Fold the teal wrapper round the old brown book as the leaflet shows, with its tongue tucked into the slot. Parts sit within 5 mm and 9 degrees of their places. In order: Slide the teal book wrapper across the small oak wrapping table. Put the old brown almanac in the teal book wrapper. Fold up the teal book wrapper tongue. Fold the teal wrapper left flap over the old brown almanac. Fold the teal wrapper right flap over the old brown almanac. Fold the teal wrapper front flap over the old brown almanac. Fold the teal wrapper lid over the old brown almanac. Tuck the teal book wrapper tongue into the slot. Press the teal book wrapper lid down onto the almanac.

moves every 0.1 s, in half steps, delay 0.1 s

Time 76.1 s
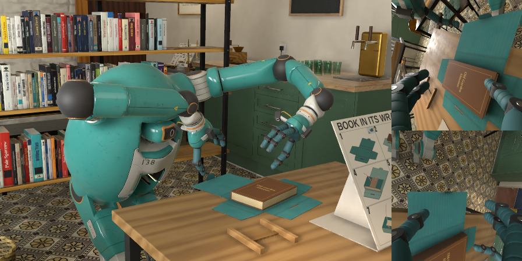C513 R513597582535575556543434562095t500443645i512556647m488556647e425544512 L564591572434564460531572562096t500557646i512444647m488444647e584540667

R477494402507500481500 L528558499494498500500
R500500404497506479500 L510558499
R524508406484512476500e464502505 L503540500
R539512412479518476500e481498503 L500528500
R545514415476522476500e491498502 L499524501
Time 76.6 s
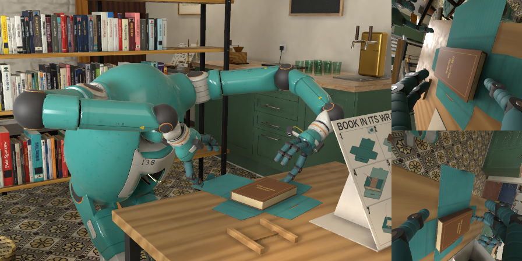C513 R512596558550568554533428561095t500443645i512556647m488556647e410548513 L569602572434562457531574560096t500557646i512444647m488444647e585546666

R543522422476520479500 L500514500
R538532431480518480500
R524536460489510488500 Lt500505500
R508532485496504496500
R501526499 Lt500507500
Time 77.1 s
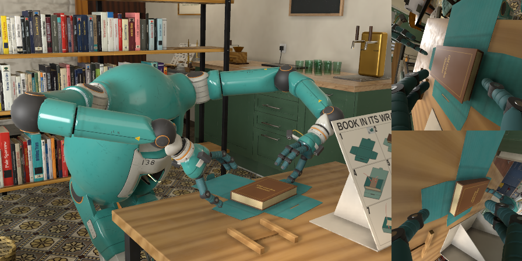C513 R522603540568565533530434568095t500443645i512556647m488556647e410550513 L570604573435562457531573560092t500553646i512444647m488444647e585547666

R501520501 Lt500507499
R500512500 Lt500508499
Rt500499500 Lt500509499
Lt500509499
Rt500497500 Lt500510499
R501504501
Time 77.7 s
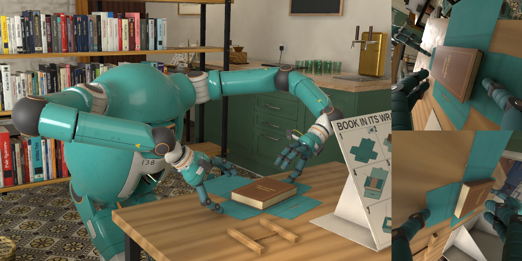C513 R522606539569565532530434569093t500445646i512556647m488556647e410551512 L570604572435563457531573560093t500554646i512444647m488444647e585547666

R505504503t500496500 L499508499t500511499
R508504506 L499506499
R511504509t500496500 Lt500511498
R513502512 Lt500511498
R509494510 L499508501
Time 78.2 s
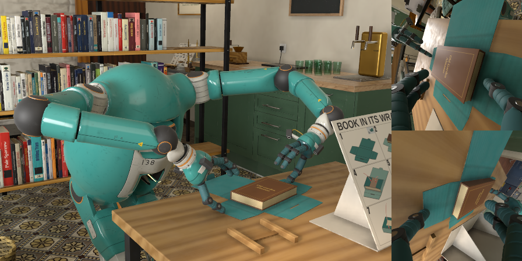C513 R524606541569566531531435569097t500442646i512556647m488556647e412551512 L569603572435562457531574560095t500556646i512444647m488444647e585547666

R508486509
R509476508t500501500
R511468509t500503500e508482500
R515464514t500506500 Lt500510498
R519466518t500508501
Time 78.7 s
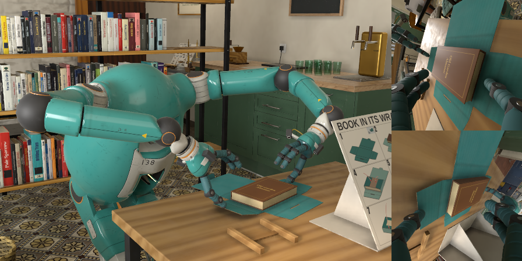C513 R526600542568566531531435569103t500436644i512556647m488556647e413548512 L569603572435562457531574560096t500557645i512444647m488444647e585547666

R523472525t500510501
R521480524t500511502 Lt500509499
R489504491504498496500t500511502
R456530459509496495500t500509502
R454544458509496492500
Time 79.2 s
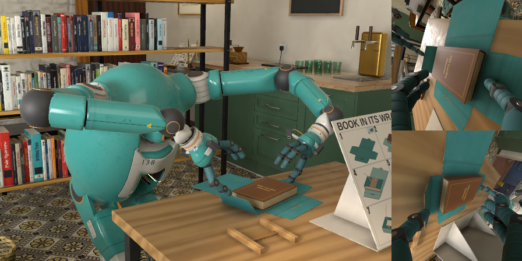C513 R524598541569564533529433568092t500447646i512556647m488556647e411548513 L570603572435562457531574560096t500557645i512444647m488444647e585547666

R478548485506496492500t500499500
R506536513t500496499
R524514530t500495499e527502494
R528500534e533490495
R525490531498502504500 Le500500497
